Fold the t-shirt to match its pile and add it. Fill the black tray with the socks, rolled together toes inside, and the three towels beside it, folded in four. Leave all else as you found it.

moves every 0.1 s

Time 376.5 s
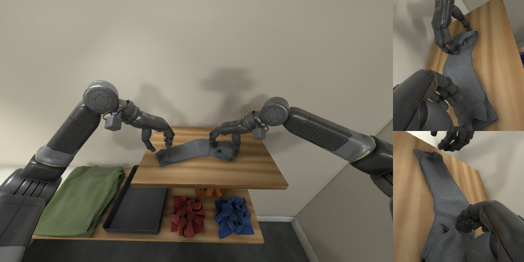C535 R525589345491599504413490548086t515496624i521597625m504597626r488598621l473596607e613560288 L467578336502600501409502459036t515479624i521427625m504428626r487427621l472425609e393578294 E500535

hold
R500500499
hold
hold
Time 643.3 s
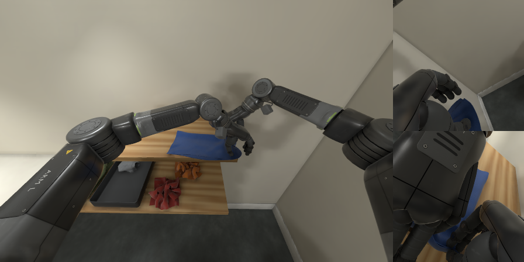C535 R537589363507600499401507511001t516528623i524543623m505545624r487547622l472549610e598547299 L537589338507600501401507493043t515471624i521413625m504413625r488412622l472451610e436554314 E500535

Rt501519495i496494497m500495498 Lt500498500
Lt500498500
hold
Rt501519494 Lt500498500l501497500
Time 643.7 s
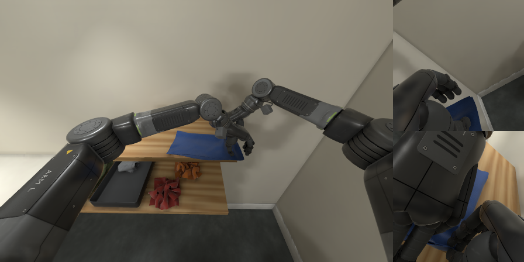C535 R537589363507600499401507511001t516529624i522545624m505545625r487547622l472549610e598547299 L536589338507600501400507493040t515469624i521413625m504413625r488412622l472451609e436554314 E500535

Lt500498499i500502500m500502500l499476501
Lt501491497i500507500m500504500r500502500l500466500
Lt499499500i500504500m500505500r500505500l499495500
Lt499502501i500505500m500505500l502513498
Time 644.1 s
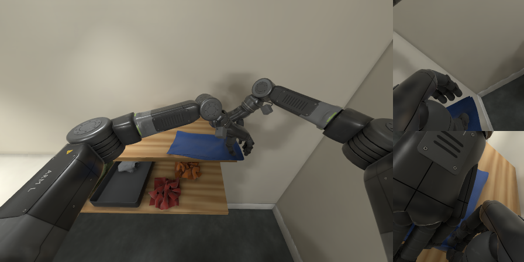C535 R537589363507600499401507511001t516529624i522545624m505545625r487547622l472549610e598547299 L536589338507600501400507493031t516463622i521418626m504416625r488414622l471425611e436554314 E500535

Lt499504502i500505500m500505500r500505500l502498498
Lt500501501m500505500r500505500l502492499
Lt500499500i500505500m500505500r500505500l501496499
Lt500497500i500505500m500505500r500505500
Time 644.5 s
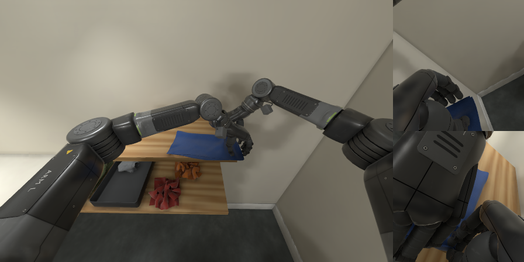C535 R537589363507600499401507511001t516529624i522545624m505545625r487547622l472549610e598547299 L536589338507600501400507493030t515467624i521423626m504421625r488420622l472428610e436554314 E500535

Lt500497500i500506500m500505500r500505500
Li500505500m500505500r500505500l500505500
Lt500497500i500506500m500505500r500505500
Lt500497500i500506500m500505500r500505500l500504500
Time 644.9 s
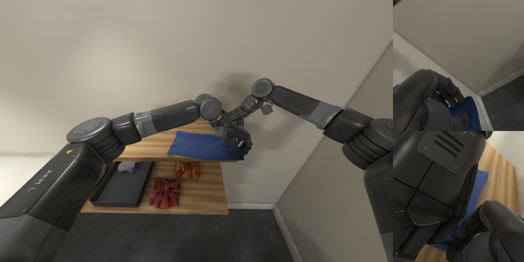C535 R537589363507600499401507511001t516529624i522545624m505545625r487547622l472549610e598547299 L536589338507600501400507493019t515463624i521430626m504428625r488427622l472436609e436554314 E500535

Lt500497500i500506500m500505500r500505500l500505500
Lt500497500i500506500m500505500r500505500l500505500
Lt500497500i500506500m500505500r500505500l500505500
Lt500496500i500506500m500505500r500505500l500505500
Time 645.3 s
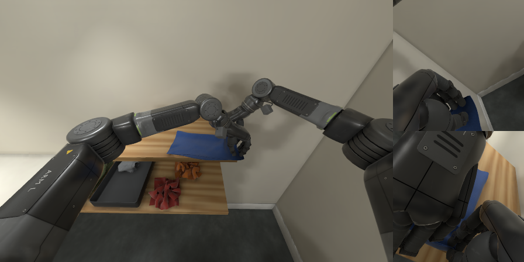C535 R537589363507600499401507511001t516529624i522545624m505545625r487547622l472549610e598547299 L536589338507600501400507493009t515460624i521438626m504434625r488433622l472442609e436554314 E500535

Lt500495500i500506500m500505500r500505500l500505500
L500499498t500495500i500506500m500505500r500505500l500505500
Li500506500m500505500r500505500l500505500
Lt500497500i500507500m500506500r500505500l501505500
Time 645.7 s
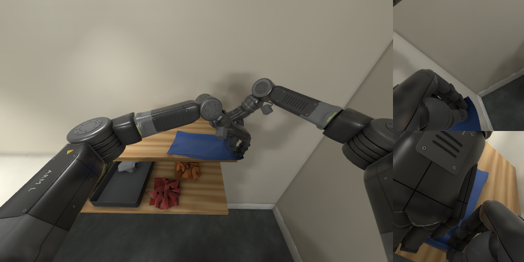C535 R537589363507600499401507511001t516529624i522545624m505545625r487547622l472549610e598547299 L537589338507600501400507493000t515456625i521444626m504441626r488439622l472448609e436554314 E500535

R498497499501500501500 L498497499i500508499m500506500r500505500
R498495499501500502500 L498495499500500502500i500508498m500506500r500505500
R498492498501500504500i497491495 L498491499499500503500i500507498m500506500r500505500
R498489498501501505500 L499489498499501505500m500506500r500505500
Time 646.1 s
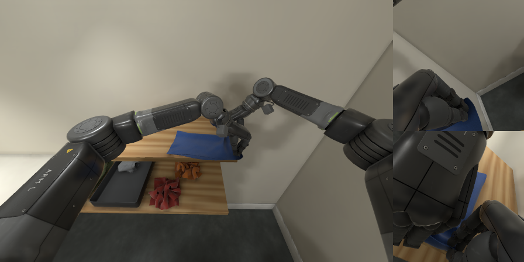C535 R536588363504600500401504511001t516529623i522545624m505545625r487547622l472549610e599547299 L537588338505600500400505493000t514458626i521449626m504448626r488445622l473451609e437552314 E500535

R498488498501501506500 L498488499500501505500m500506500r500505500
R499490499500500505500 L498489499500500505500t501486495i499507497m500502498r500507500
R499492499500500504500 L498492499500500504500t502478492i498512495m501503497
R498493499500500503500 L498494499t503472489i498515494m501505496
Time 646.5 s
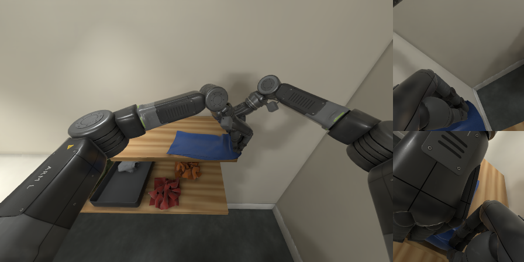C535 R536584364498600500401498511000t515530623i520546624m505545625r487547622l472548610e600548298 L536584338499600500400499493000t514456625i522449626m504450626r488451622l473451609e440548314 E500535

R498495499501500502500 L498496499500500501500m501506497
L498497499t503476490
hold
Li495512495
